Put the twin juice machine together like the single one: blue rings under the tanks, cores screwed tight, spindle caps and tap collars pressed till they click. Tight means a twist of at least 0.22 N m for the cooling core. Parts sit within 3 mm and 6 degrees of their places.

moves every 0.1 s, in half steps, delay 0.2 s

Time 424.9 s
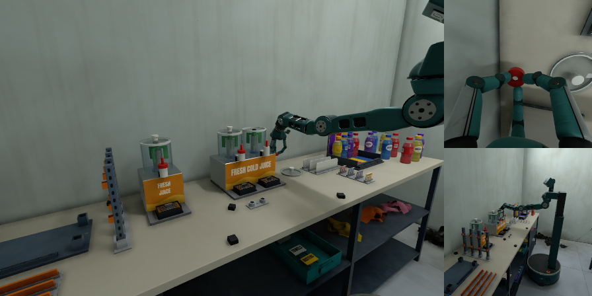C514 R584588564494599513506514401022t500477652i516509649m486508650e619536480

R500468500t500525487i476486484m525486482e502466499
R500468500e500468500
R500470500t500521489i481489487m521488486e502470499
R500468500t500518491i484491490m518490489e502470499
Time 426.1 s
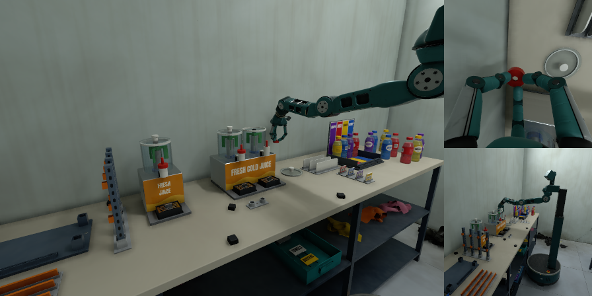C514 R584567564494599513506514401022t500477652i516509650m486508650e619515480

R502470499e502470499
R500466500e502466499
R500466500e500466500
R500466500e500466500
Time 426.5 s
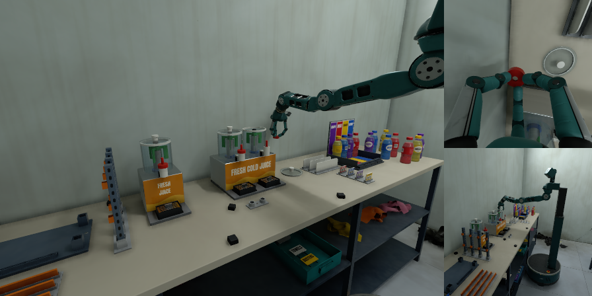C514 R584560564494599513506514401022t500477652i516509650m486508650e619508480

R500466500e500466500
R500466500e500468500
R500468500e502470499
R500474500e502470499
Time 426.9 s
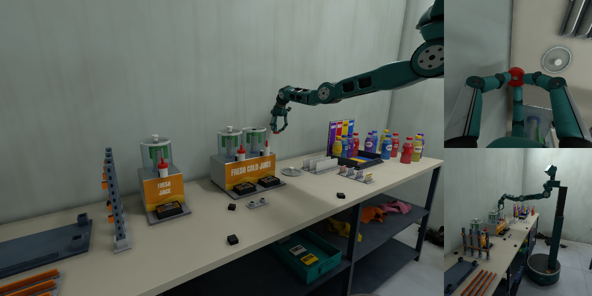C514 R584552564494599513506514401022t500477652i516509650m486508650e619500480

R500484500e502470499
Re500480497
R500498500
hold
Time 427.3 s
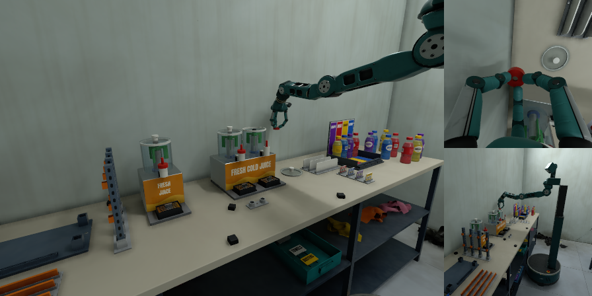C514 R584547564494599513506514401022t500477652i516509650m486508650e619493480

hold
hold
R487476482499502498500
R471454464496506498500
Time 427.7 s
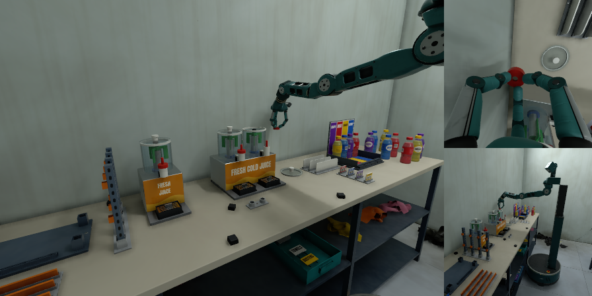C514 R584547564494599513506514401022t500477652i516509650m486508650e619493480

R455452444495506496500t500519491i482490489m519489488
R444460429495506496500t500518491i483490490m518490489
R439468426495506496500t500521489i481489487m521488486
R439470426496506495500t500523488i478487485m523486483
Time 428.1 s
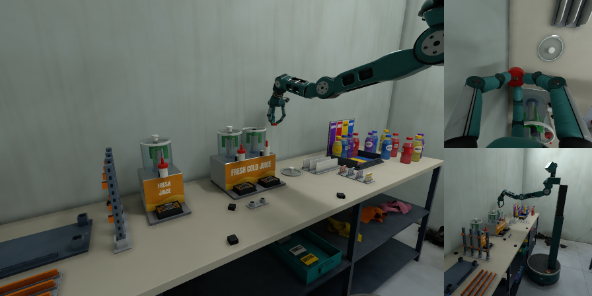C514 R577539555496599511503511401022t500477652i516509650m486508650e615496477

R440472423t500522489i479488486m522487485
R442476419498502497500t500518491i484491490m518490489
R446480418499502496500t500521489i481489487m521488486
R449480416500502497500t500523488i478487485m523486483
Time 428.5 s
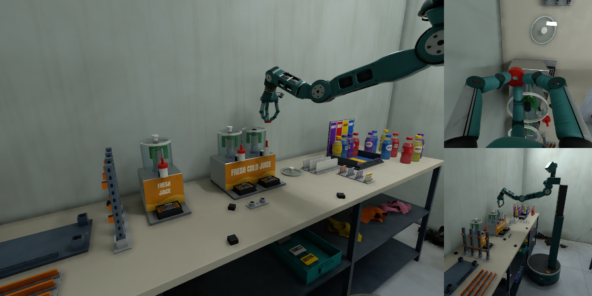C514 R564532538499600510499510400022t500477652i516509650m486508650e606499469

R451482412499504498500t500522489i479488486m522487485
R457488410500504497500t500519491i482490489m519489488
R465496406502504496500t500518491i484490490m518490489
R471506404504506495500t500519491i482490489m519489488
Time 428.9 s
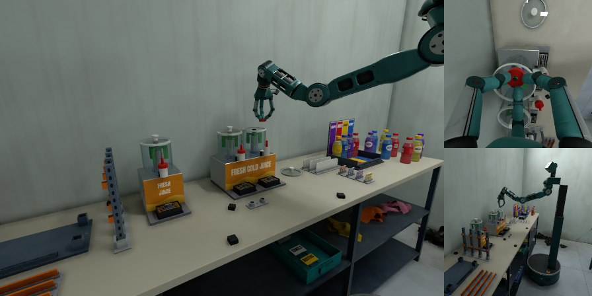C514 R553528519501600510497510401022t500477652i516509650m486508650e597502459

R482520406505508496500t500522489i479488486m522487485
R494534412505510496500t500525487i476486484m525486482
R515548444500518503500t500526486i475486482m526485480
R530556480496522511500t500524488i478487485m524486483
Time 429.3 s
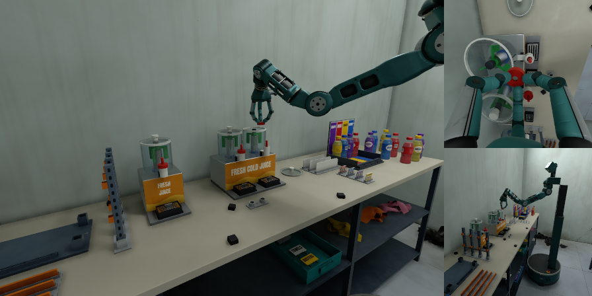C514 R547531498504599513492514401022t500477652i516509650m486508650e592510446

R532556506495520514500t500521489i481489487m521488486
R524548515496516511500t500518491i484491490m518490489
R510526510496508505500
R502508503
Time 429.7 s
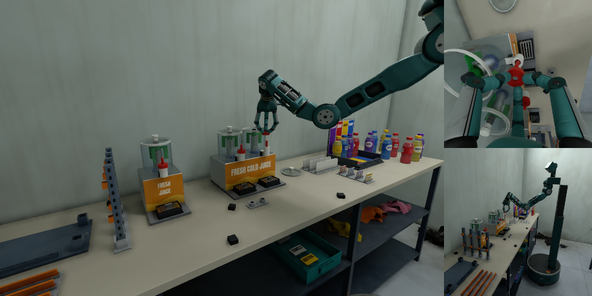C514 R553543494498599512477511403022t500477652i516509650m486508650e597521441

hold
hold
R501506502
R502514503
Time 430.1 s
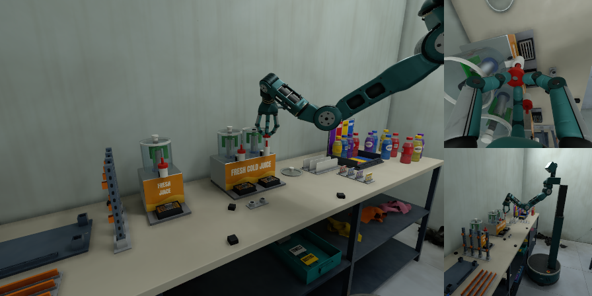C514 R553545495497599510475509404022t500477652i516509650m486508650e599523442

R501518502
R500518500
R500520500
R500522500
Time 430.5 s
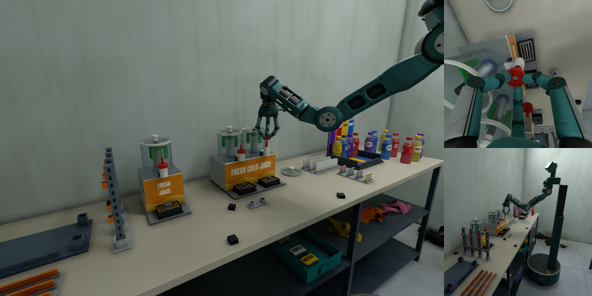C514 R554548495497599510475509404022t500477652i516509650m486508650e600524442

R500522500
R500522500
R500520500
R500516500
